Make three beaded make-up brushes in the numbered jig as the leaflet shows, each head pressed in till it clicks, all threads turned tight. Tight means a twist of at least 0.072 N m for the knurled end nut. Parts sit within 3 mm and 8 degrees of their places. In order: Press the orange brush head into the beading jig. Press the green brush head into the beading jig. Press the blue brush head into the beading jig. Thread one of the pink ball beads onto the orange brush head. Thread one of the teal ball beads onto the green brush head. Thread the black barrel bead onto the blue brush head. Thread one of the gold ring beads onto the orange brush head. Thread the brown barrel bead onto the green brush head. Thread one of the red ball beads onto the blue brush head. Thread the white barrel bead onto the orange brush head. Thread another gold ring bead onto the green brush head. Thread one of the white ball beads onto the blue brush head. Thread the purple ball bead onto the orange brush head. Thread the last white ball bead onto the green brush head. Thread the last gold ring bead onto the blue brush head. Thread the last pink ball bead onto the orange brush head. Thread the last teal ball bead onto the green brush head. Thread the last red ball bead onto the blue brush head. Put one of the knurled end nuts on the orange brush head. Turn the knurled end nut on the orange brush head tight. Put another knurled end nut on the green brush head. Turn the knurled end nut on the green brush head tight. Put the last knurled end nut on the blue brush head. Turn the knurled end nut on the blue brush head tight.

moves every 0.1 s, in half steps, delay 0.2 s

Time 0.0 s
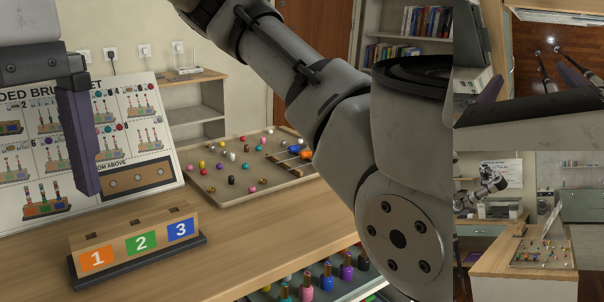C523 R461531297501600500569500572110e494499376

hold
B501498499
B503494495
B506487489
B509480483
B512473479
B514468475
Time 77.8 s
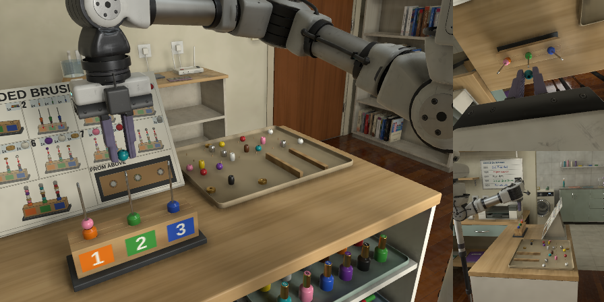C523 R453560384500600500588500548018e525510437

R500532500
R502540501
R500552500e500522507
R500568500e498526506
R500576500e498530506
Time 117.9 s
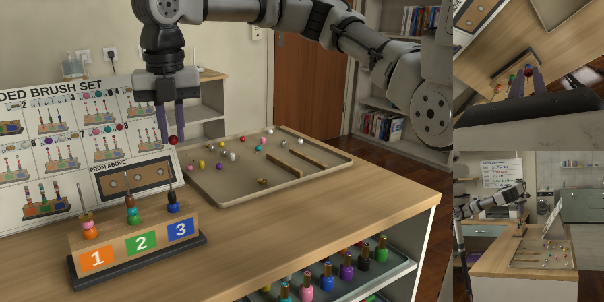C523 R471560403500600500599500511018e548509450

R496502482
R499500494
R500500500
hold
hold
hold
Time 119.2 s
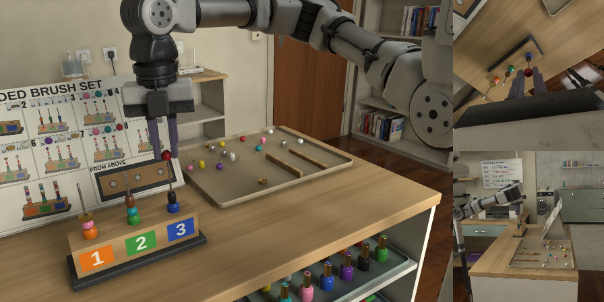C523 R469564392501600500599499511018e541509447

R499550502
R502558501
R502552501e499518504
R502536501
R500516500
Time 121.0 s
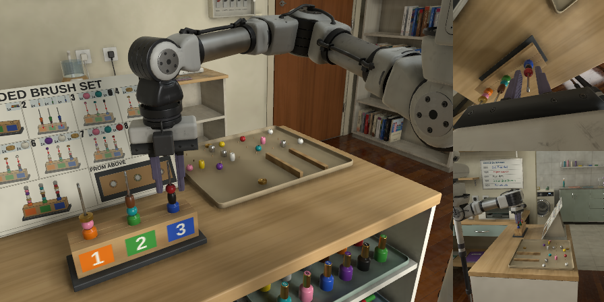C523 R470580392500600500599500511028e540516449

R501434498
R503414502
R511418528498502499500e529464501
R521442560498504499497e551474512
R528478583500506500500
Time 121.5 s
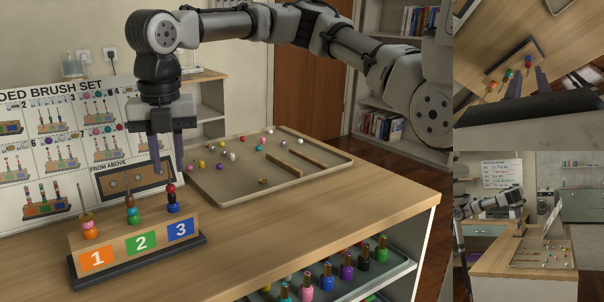C523 R470567393500600501599500511028e541512448

R532510595500508500500
R533534596501508498500
R532544595501508498500
R531548593500508500500e560526519
R531548593500508500500
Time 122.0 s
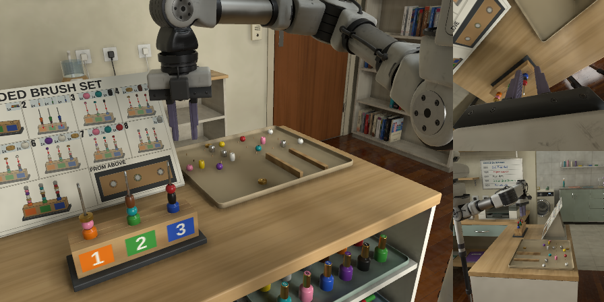C523 R477563414500600500600500505025e557512454

R531546593500508500500
R531546593500508500500
R531548593501508498500
R531546593501508498500e541522505
R531546593500508500500e542520504
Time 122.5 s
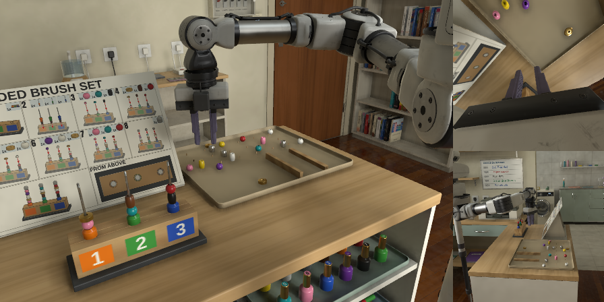C523 R484575438500600500600500498025e573520458

R531546593500510500500
R531546593500510500500
R531546590502508501500
R529542586502506501500
R528538577500506500500e514518501
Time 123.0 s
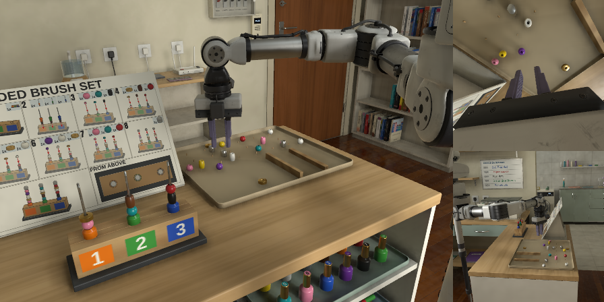C523 R492588462500600499599499490025e582527460

R519528556500506500500e507510500
R511518535e506504499
R505508516e503504500
hold
hold
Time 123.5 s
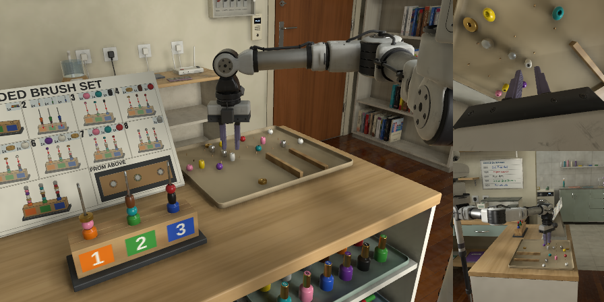C523 R498597479500600499599500485025e586532460

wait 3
R500500500
hold
hold
R500510500
R500522500
R499534502
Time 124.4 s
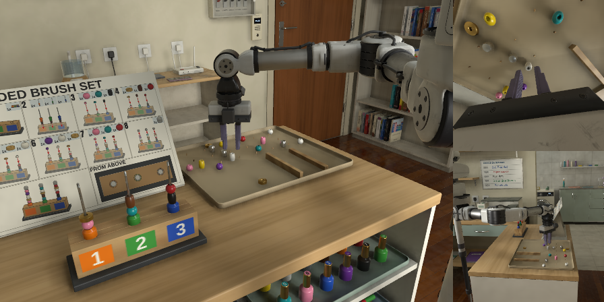C523 R498597480500600500599500485025e586532460

R499536502
R500526500
R500512500
hold
hold
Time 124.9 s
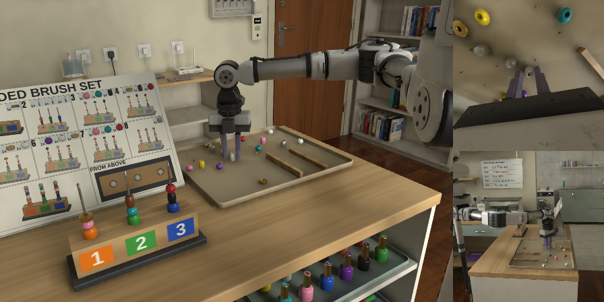C523 R498604480500600500599500485025e586536460

R500500500500500500485
hold
hold
hold
hold
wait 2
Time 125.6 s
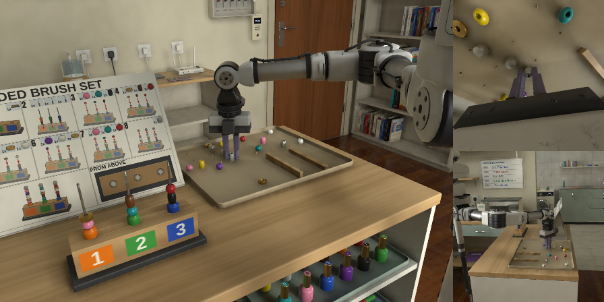C523 R498605480500600500599500485015e586536460

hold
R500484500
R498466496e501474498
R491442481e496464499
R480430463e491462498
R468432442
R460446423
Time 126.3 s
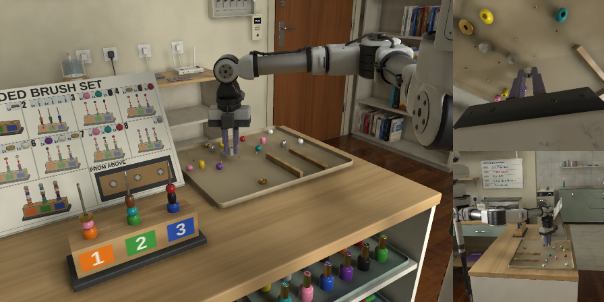C523 R498598479500600500599500485015e586532460

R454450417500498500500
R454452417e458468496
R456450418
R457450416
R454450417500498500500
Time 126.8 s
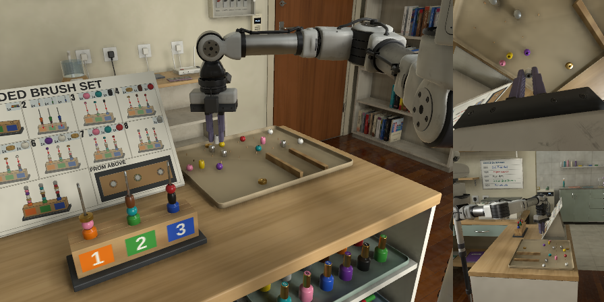C523 R488583460500600500599500486015e578524459

R454452417
R454452417e443468486
R456452415e441466482
R453456416e437470478
R451462414500498500500e433476476
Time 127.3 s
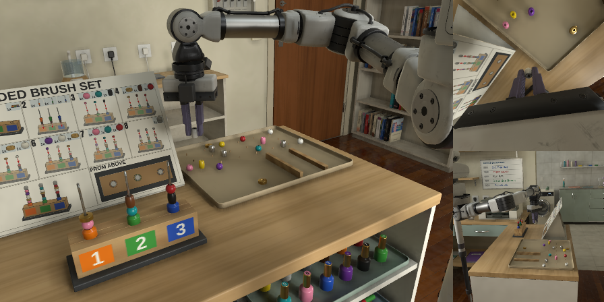C523 R477571440500600500599500486015e564517457

R448468412e430480473
R446472411499498502500e426480468
R444480411e426482463
R441488412
R441494412500498503500
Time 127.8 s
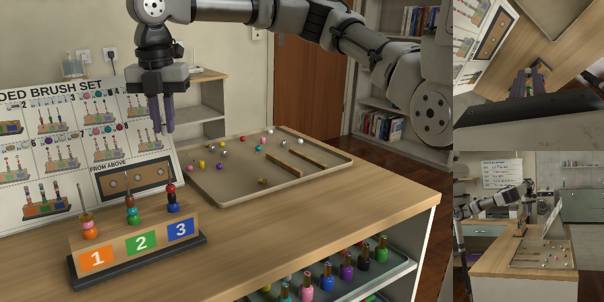C523 R463560415501600500599499487015e546510449

R441498412
R441500412
R440500413e427496441
R443500419e435496440
R450498426e444500444
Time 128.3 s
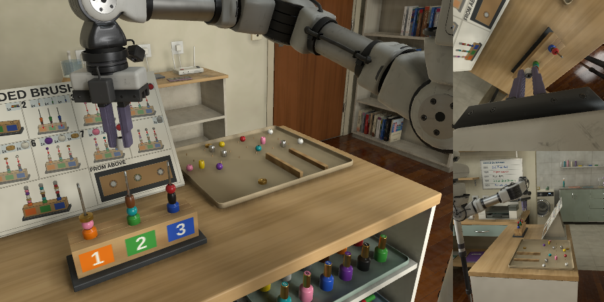C523 R448558392500600500599500488015e526509437

R465500447499498502500e461502459
R476500468
R491500486
R496500495
hold
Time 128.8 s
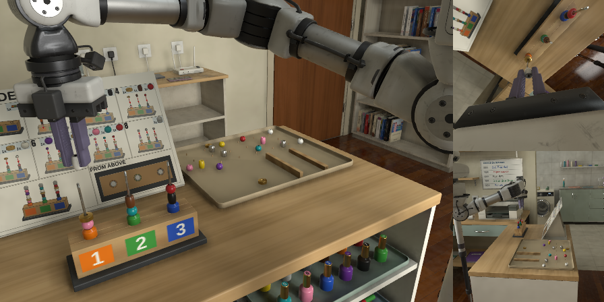C523 R437558376500600500599500489015e513508424

hold
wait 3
R498514499
R496528499
R496534499
R500532500
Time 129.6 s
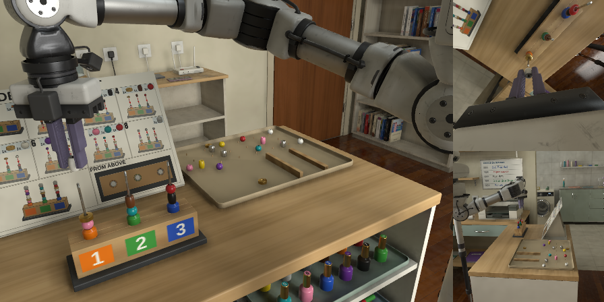C523 R437559375500600500599500489015e512509424

R502532501
R502536501
R500548500e499514504
R501556498e498520506
R501548498
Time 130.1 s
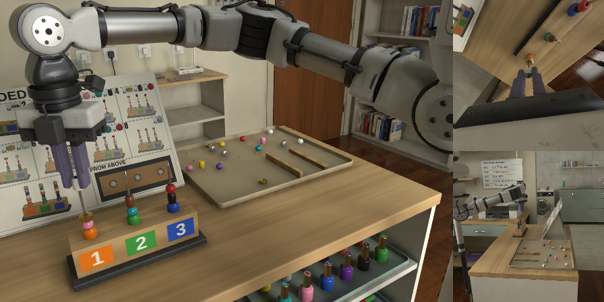C523 R436568375500600500599500489015e511514425

R500536500
R500518500
hold
hold
R500500500500500500512
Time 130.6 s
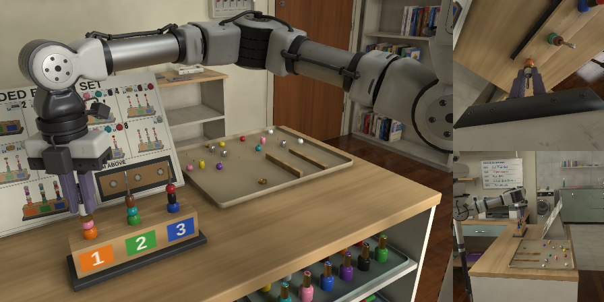C523 R437579375500600500599500489015e511518426

hold
hold
hold
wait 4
R500484500
R500464500
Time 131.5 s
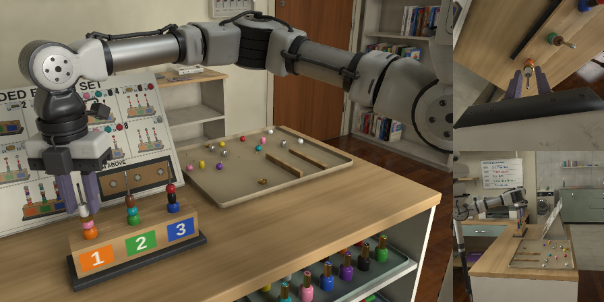C523 R437579374500600500599500489027e511518426

R503432500e506466495
R511414505e512454497
R534424528500494500500e535458520
R559452551501488498500
R575478567501484498500
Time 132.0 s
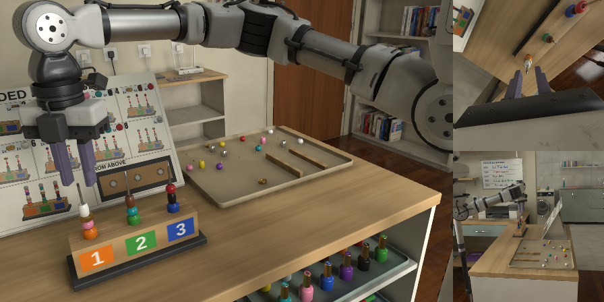C523 R438566375500600500599500489027e512512426

R581494572501484498500
R584502572500484497500e587498564
R584506572500484497500
R583512573500482497500
R583520573500482497504
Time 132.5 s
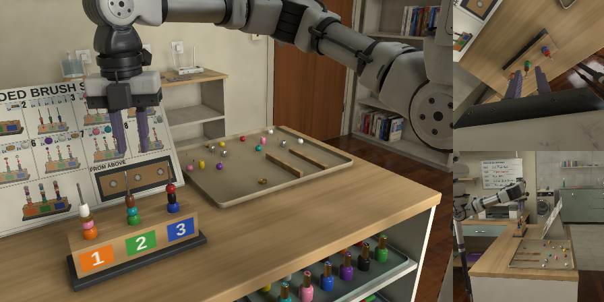C523 R458559393500600500600500504027e531509441

R581528572500482497500e596522545
R581534569501484498500e596524538
R577542567501484498500e595528533
R574550565498484499500e594534527
R573556563500484497500
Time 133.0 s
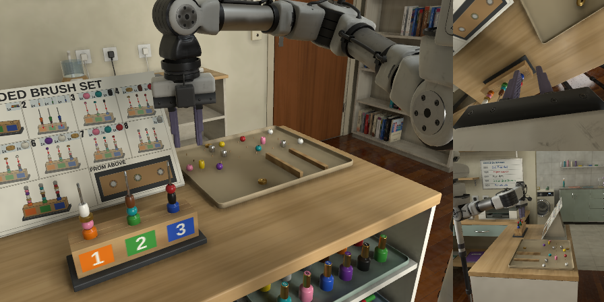C523 R479566412500600501598500519031e556514454

R571560562500484497500
R569560561500484497500
R569562561498484499500
R569560561500484500500e590536496
R571560559501484498500e586530491
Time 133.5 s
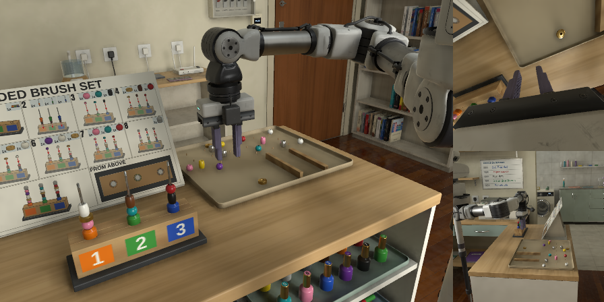C523 R497581428500600500594500534031e580524459

R567556557501484498500e584528487
R559550551498486499500e571526485
R544536538498490499500
R528522523500494500500
R512512511
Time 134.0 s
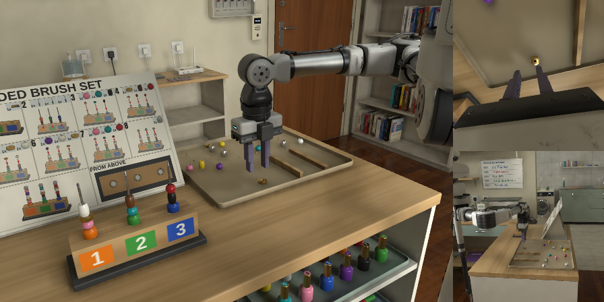C523 R514595443500600500589500546031e602533457

hold
hold
hold
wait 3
R499508502
R497518500
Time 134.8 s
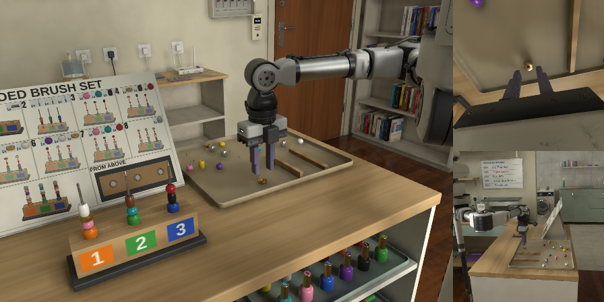C523 R516597445500600500588500548031e606535456

R497534500
R499542502
R500530500
R500514500
hold
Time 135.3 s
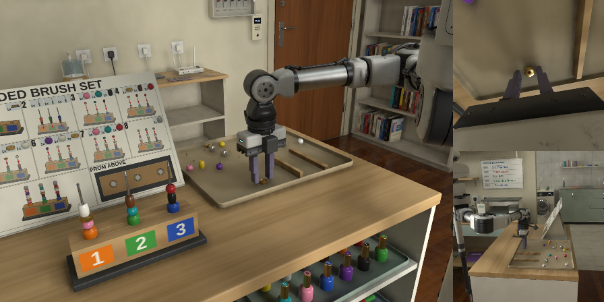C523 R516604445500600500588500548031e606539456

hold
R500500500500500500485
hold
hold
hold
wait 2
